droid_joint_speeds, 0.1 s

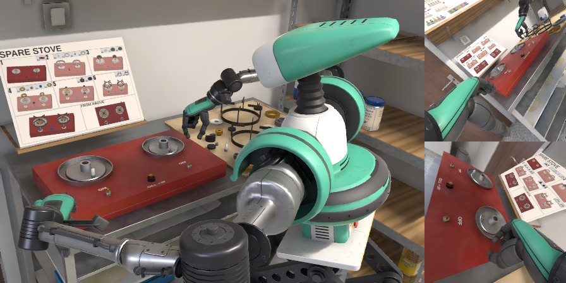R joints 131 77 -119 128 77 -50 29, 486 -206 109, 4 1 -100, 88 46 4, 11, tips 15 28 125, 15 65 126, 6 44 74, -10 40 66, -22 39 59. L joints 59 98 -56 99 154 -53 -80, 478 382 120, 23 -32 -92, -52 76 -39, 90, tips 15 6 125, 21 -99 126, 4 -99 125, -12 -100 122, -28 -99 104. Torso joints 179. Base. Camera -115 938 729, 38 -81 -44, -89 -44 5

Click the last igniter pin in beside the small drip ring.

[-0.04, 0.88, 0.10, 0.07, 0.35, -0.24, -1.07, 0.88, 0.000, 0.000, 0.000, 0.000, 0.000, 0.000, 0.000, 0.000, 0.000, 0.000, 0.000, 0.000, 0.000, 0.000, 0.000, 0.00, -0.01, 0.00, -0.01, 0.00, 0.00, 0.00, 0.06, 0.000, 0.000, 0.000, 0.000, 0.000, 0.000, 0.000, 0.000, 0.000, 0.000, 0.000, 0.000, 0.000, 0.000, 0.000, 0.000, 0.000, 0.000, 0.00]
